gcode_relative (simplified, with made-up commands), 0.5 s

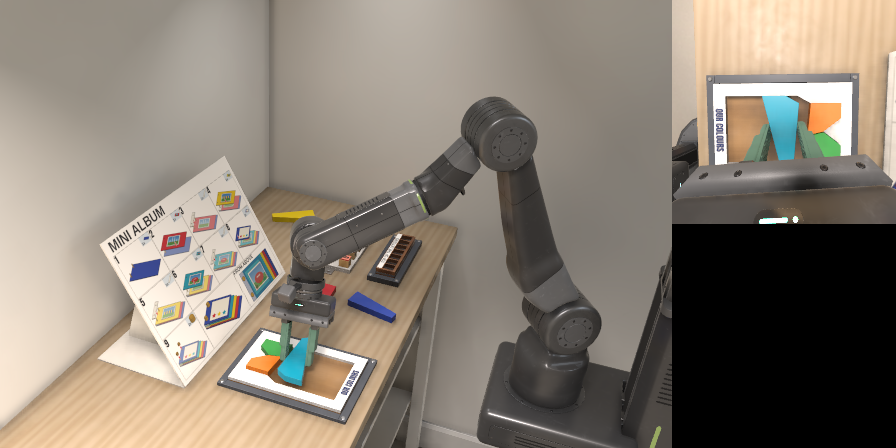R 505 272 42, -2 30 -95, 100 7 0, 38. Base. Camera 111 1247 906, 28 -83 -48, -94 -35 5

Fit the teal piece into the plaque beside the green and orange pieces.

G91 G1 X0.2 Y4.1 Z-10.8 A0.5 B0.0 C0.0 S27.8
